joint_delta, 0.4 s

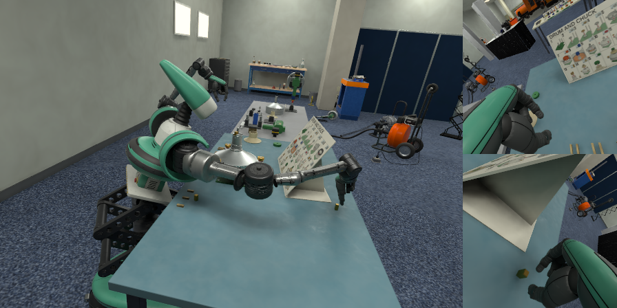R joints 111 55 -76 53 109 -72 -65, 704 -420 57, 18 -12 -98, 55 83 0, 12, tips 15 28 125, 15 66 125, 6 44 75, -10 40 66, -22 39 60. L joints 144 85 -63 117 107 -97 30, 416 302 312, 12 -13 -98, -97 19 -14, 11, tips 15 -28 125, 15 -66 125, 7 -43 74, -10 -40 66, -21 -39 60. Torso joints 82. Base. Camera -91 -1146 598, 35 86 -37, 93 -35 8

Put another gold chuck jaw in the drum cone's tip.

R472518498552489544540501t500500500i499500500m500500500r500500500l500501500 Lt500501499i500500500m500500500r500500500l500500500 B500500500
